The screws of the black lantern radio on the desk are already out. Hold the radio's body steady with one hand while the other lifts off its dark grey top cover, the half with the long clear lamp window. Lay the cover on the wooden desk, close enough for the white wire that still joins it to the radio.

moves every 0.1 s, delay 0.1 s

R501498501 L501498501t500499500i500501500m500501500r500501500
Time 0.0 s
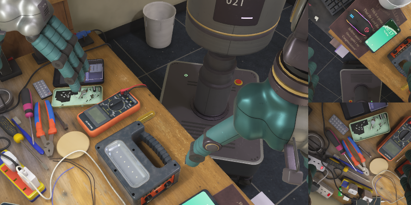C550 R426639399500600500599500484202t500381732i537616735m500616735r463616735e458460456 L551634326500600500401500517202t500620732i537383734m500383734r463383734e595474400

R503498500500502499500t500506500i500494500m500494500r500494500 L500499502500499500500t500494500i500506500m500506500r500506500
R506499498500505498500t500511500i500489500m500489500r500489500 L498500504500498501500t500488500i500512500m500512500r500512500
R508500495501508496500t500503501i500499500m500499500r500499500 L495501506500498501500t500489500i500512500m500512500r500512500
R510500493501510494500t500511503i500496501m500496501r500496501 L494500507500497501500t500491500i500511500m500511500r500511500
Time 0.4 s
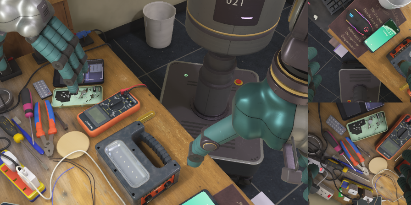C550 R427639398502600500598498479190t500389733i537608735m500608735r463608735e458461456 L550634327499600500401499515189t500610732i537393735m500393735r463393735e594474401

R512500491501513493500t500501499i500496499m500496499r500496499 L492501508500496501500t500493500i500511500m500511500r500511500
R514501491501515492500i500497499m500497499r500497499 L491501509499496501500t500494500i500511500m500511500r500511500
R516501491501515491500t500499498i500499499m500499499r500499499 L490501511499495501500t500494500i500511500m500511500r500511500
R516501491501515491500t500504501i500497501m500497501r500497501 L489502512500494502500t500493500i500511500m500511500r500511500
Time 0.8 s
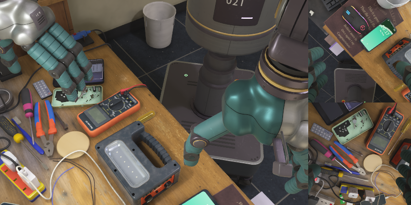C550 R433640394513599501590489459186t500391732i537606735m500606735r463606735e455464454 L546635330498600499400498509166t500602733i537407735m500407735r463407735e592473402

R515501490501516491500t500514503i500492502m500492502r500492502 L488503512500494502500t500492500i500511500m500511500r500511500
R515502490501516491500t500501500i500499500m500499500r500499500 L487503512499494502500t500491499i500511500m500511500r500511500
R515502491501516491500t500497498i500502499m500502499r500502499 L486503514500493502500t500490499i500511500m500511500r500511500
R515502491500516491500i500504499m500504499r500504499 L486503515500493502500t500490499i500512500m500512500r500512500
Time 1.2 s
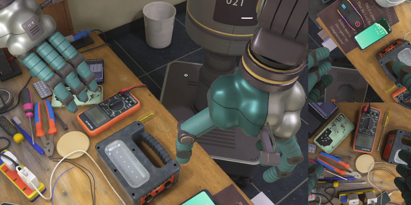C550 R440641390525597499576480438176t500397734i537602735m500602735r463602735e452469452 L540637335495600498400495499142t500592732i537421735m500421735r463421735e588472404

R516502491500515491500 L485503515500493502500t500490500i500512500m500512500r500512500
R515502491501515491500 L485504515499492503500t500489500i500512500m500512500r500512500
R515502491501516491500 L485505514499492503500t500489500i500512500m500512500r500512500
R515503491500516491500 L485505514500493502500t500489500i500512500m500512500r500512500
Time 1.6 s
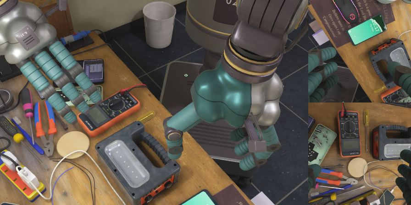C550 R446643385537593494555473421183t500393732i537605735m500605735r463605735e448474452 L532640341492600497401492487116t500580732i537436735m500436735r463436735e584471406

R515504492500516491500 L485505514500493502500t500489500i500512500m500512500r500512500
R515503492501516491500 L485505514500493502500t500489500i500512500m500512500r500512500
R515503492501516491500 L486505514499493502500t500488500i500512500m500512500r500512500
R516504492500516491500 L486506515499493502500t500488500i500512500m500512500r500512500
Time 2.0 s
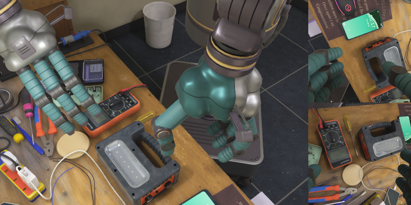C550 R453645381546588486530470410183t500393732i537605735m500605735r463605735e445478452 L525643346490599496403489476088t500567732i537451735m500451735r463451735e579472409

R516505493500516492500e491513501 L487506513499493502500t500488500i500511500m500511500r500511500
R515504493500516492500 L488505512500494502500t500488500i500506500m500506500r500506500
R515504492501516491500 L490505511500494502500t500488500i500504500m500504500r500504500
R515505492501516491500 L489506511500494502500t500488500
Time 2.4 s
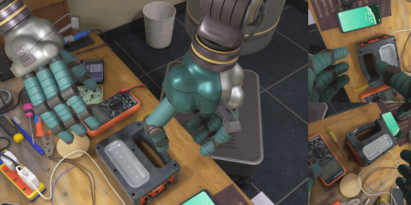C550 R460647377552582476503470405183t500393732i537605735m500605735r463605735e441482454 L519646351488599494407487466062t500553732i537463735m500463735r463463735e573472412

R516506492500516491500 L489506511500495502500t500488500
R515507493500516492500 L491506509499495502500t500497499i500502499m500502499r500502499
R515507494500516492500 L493506508499495502500t500491497i500506498m500506498r500506498
R514507494500516492500 L494506508500496502500t500496500i500500499m500499500r500499500
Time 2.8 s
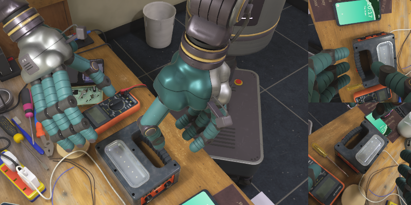C550 R466651373555576465477474406183t500393732i537605735m500605735r463605735e437487456 L514650355486599492410484459049t500542732i537465734m500465734r463465734e569473414

R513508495500515492500 L494505507500496502500t500494499i500502500m500502500r500502500e496507497
R512508495500513493500 L494505506500497501500t500501501i500497501m500497501r500497501e495507497
R510508496500511494500 L495506506500497501500t500501501
R508507497500510494500 L496505505500497501500t500501501
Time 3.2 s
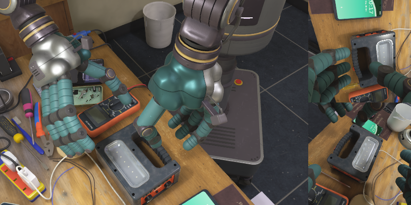C550 R471655370554571455455480413183t500393732i537605735m500605735r463605735e431493460 L511653357485598492413483454044t500538731i537466734m500466734r463466734e566475414

R507506499500509495500 L498504504499497501500
R506504499500507497500 L498503504499497502500
R504502500500504498500 L499502504
R503500500499502499500
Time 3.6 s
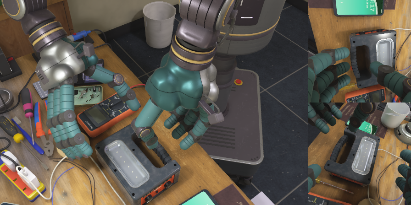C550 R473658368553568449443484419183t500393732i537605735m500605735r463605735e427498463 L509655359484598490416481450046t500539732i537465734m500464734r463464734e564476414

L501499501
hold
R501497501
hold
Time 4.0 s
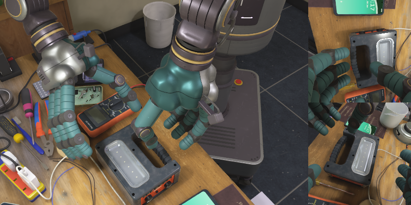C550 R474658368553567448442484420183t500393732i537605735m500605735r463605735e426500464 L509656359483598490416481450046t500539732i537465734m500464734r463464734e564476414

hold
R502497501 L502497501
R503496501
L502497501
hold
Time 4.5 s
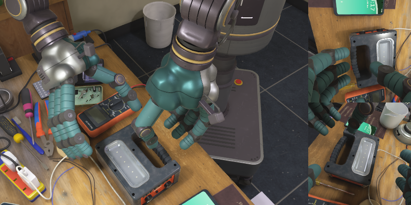C550 R474657368553567448442484420183t500393732i537605735m500605735r463605735e426499464 L509655359483598490416481450046t500539732i537465734m500464734r463464734e564476414

R501498501
hold
R504502502 L502503501
R508508504 L505510502499500502500
R511515505 L507517502498500503500
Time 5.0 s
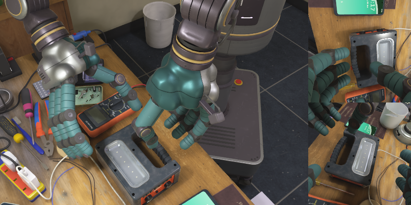C550 R474658369553567448443484420183t500393732i537605735m500605735r463605735e426499464 L510656359483598490416481450046t500539732i537465734m500464734r463464734e564476414

R513520504 L508521502498500504500
R513523503 L507522502498501504500
R511523500500501500500 L507523501499501503500
R509521498e497524493 L504521501499500502500
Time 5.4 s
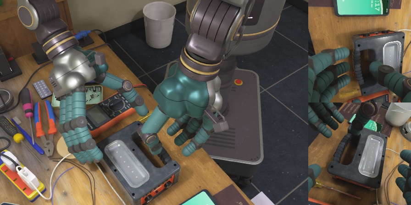C550 R478665370553567448443484420183t500393732i537605735m500605735r463605735e423508465 L512664360480597488416476451046t500539732i537465734m500464734r463464734e567482408

R508519498 L502518501
R507515497 L501515501500500501500
R505512497 L501513502
R504510498 L502510501
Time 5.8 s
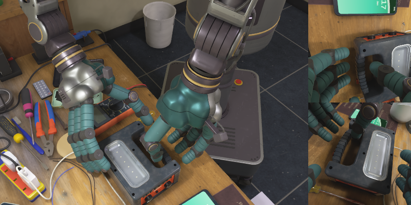C550 R482676368553567448442484420183t500393732i537605735m500605735r463605735e421518462 L513674360477597487417474451046t500538732i537465734m500464734r463464734e568489404

R503507498 L502507501
R503503499 L501503500
L501500500
hold
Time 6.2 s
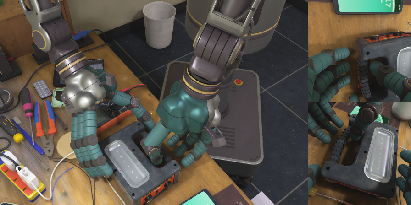C550 R484680367553567448442484420183t500393732i537605735m500605735r463605735e421522461 L513678360477597487417474451046t500538732i537465734m500464734r463464734e567492402

hold
Rt500502500i500504500m500504500r500499500
Rt500516504i500510498m500510498r500485503
Rt500522505i500515495m500511497r500485503
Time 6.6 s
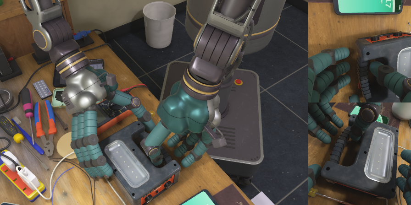C550 R484680367553567448442484420184t500395732i537608735m500608735r463604735e421522462 L513678360477596487417474451046t500538732i537465734m500464734r463464734e568492402

Rt500520505i500515495m500511497r500485503
Rt500513502i500515494m500508498r500485502
Rt500509501i500514494m500507498r500485502
Rt500507500i500512494m500507498r500485501
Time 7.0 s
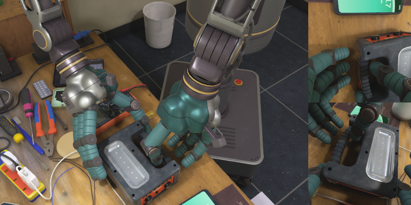C550 R484680367553567448442484420178t500414737i537626728m500620731r463585738e421522462 L513678360477596487417474451046t500538732i537465734m500464734r463464734e568492402

Rt500507500i500509496m500506498r500485501
Ri500507497m500506498r500485501
Rt500508500i500505498m500505498
Ri500505498m500505498
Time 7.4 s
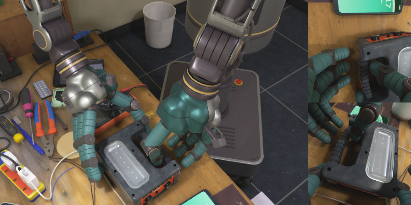C550 R484680367553567448442484420185t500414736i537638723m500628729r463583739e421522462 L513678360477596487417474451046t500539732i537465734m500464734r463464734e568492402

Ri500505498m500505499
Ri500505498m500503499
Lt500488501i500506502m500506502r500506502
Li500514496m500514496r500514496
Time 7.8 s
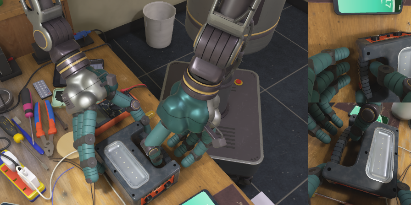C550 R484680367553567448442483420191t500414736i537645720m500633727r463583739e421522462 L513678360477596487417474451046t500538732i537465734m500464735r463464735e568492402

Lt500487500i500514496m500514496r500514496
Lt500486499i500514495m500514495r500514495
Lt500484498i500514495m500514495r500514495
Lt500483496i500513494m500513494r500513494
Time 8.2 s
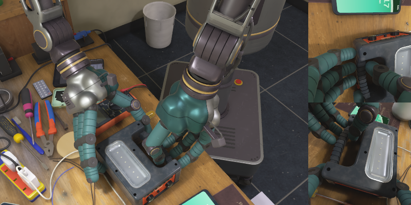C550 R484680367553567448442483420192t500413736i537645720m500633727r463582739e421523462 L512678359477596487417473452018t500527734i537481731m500481731r463481730e568492402

Lt500480494i500513494m500513494r500513494
Lt500478491r500513494
Lm500512495r500513494
Lt500478490
Lt500477490
Lt500476490
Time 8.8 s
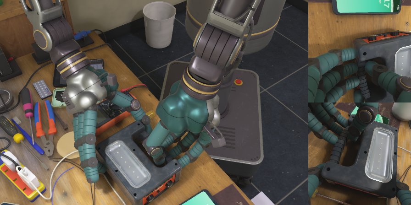C550 R484680367553567448442483420192t500413736i537645720m500633727r463582739e421522462 L512678359477596487417473451015t500527733i537483729m500484729r463488728e568492402

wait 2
R500500501
R500501501 L503498502
R499501501 L503496502
L503494501
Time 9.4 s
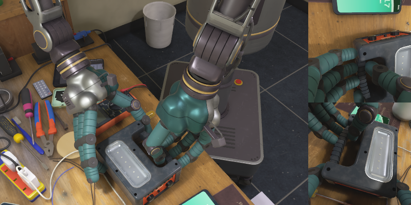C550 R484680367553567448442484420192t500413736i537645720m500633727r463582739e421523462 L512678360477596487417474451015t500527733i537483729m500484729r463488728e568492402

R500501500 L502489501
L502485501
L502484501
L502483501
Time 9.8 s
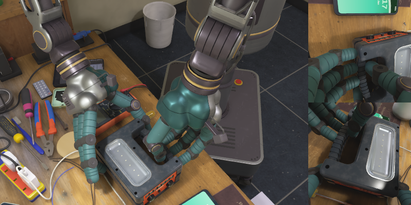C550 R484680367553567448442484420192t500413736i537645720m500633727r463581739e421523461 L513674360477596487417474451015t500527734i537483729m500484729r463488727e568489404

L501482501
L501484501
R500501501 L501488501
L501491500
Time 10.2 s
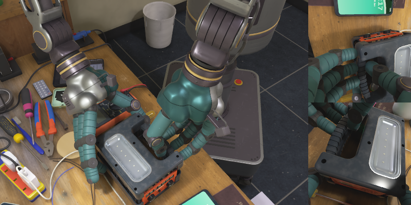C550 R484680367553567448442484420192t500413736i537645720m500633727r463582739e421522461 L513668360477597487417474451015t500527734i537483729m500484729r463489727e569484406

hold
L501497501
hold
hold
R500499501t500507501i500503498r500490501 L501498501498500505500
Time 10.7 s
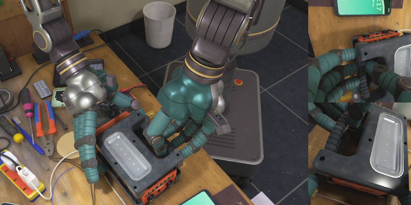C550 R484680367553567448442484420192t500413736i537645720m500633727r463582739e421523461 L513666360477597487417474451015t500527734i537483729m500484729r463488727e569483407

R500497501t500502500i500501499r500497500 L503498502496501508500
Rt500499500i500499500r500501500 L513498505497502506500
R500496501t500499500r500501500 L521497509499502503500
R497491504t500498501r500502501 L530498513500502502500
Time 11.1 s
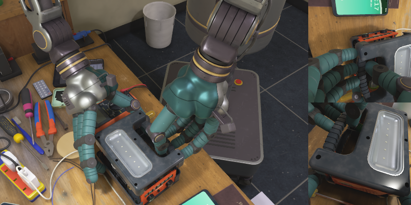C550 R484680367553567448442484420193t500412735i537646719m500633727r463583739e421522462 L514666360471594483418467454015t500527734i537483729m500484729r463488727e577482402

R494485508 L536498515500503501500
R491478512i500501500r500501500 L543499517501504501500
R490473513i500500501m500499500 L545501518501504501500
R491470512t500491500i500490506m500493503r500508499 L544506518501503500500e531504487
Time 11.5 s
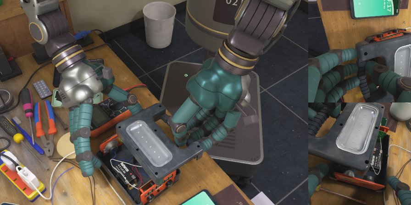C550 R481675370552567448442484420195t500410736i537645720m500633727r463585740e421516465 L529666367470594484416466458015t500527734i537483729m500484729r463488727e590480398

R491468511t500484498i500479511m500487505r500519498 L541513517501502500500e524510487
R491469510t500483497i500477511m500485506r500521497 L534520514e520518485
R493472509t500487497i500479508m500486504r500516497 L527524511e516524484
R495475507t500491497i500486504r500508497 L517525507
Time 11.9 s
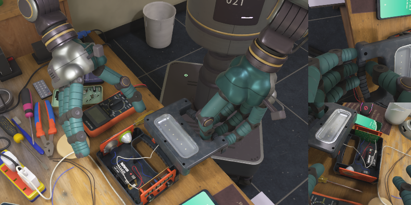C550 R476662375552567448441483421196t500397735i537627730m500621732r463601738e422503469 L546672374469594485415465460015t500527734i537483729m500484729r463488727e602483393

R497478506i500491502m500495501r500504498 L509524504
R497482505t500496499r500502499 L504521502
R498486504 L502517501
Ri500499501 L502512501
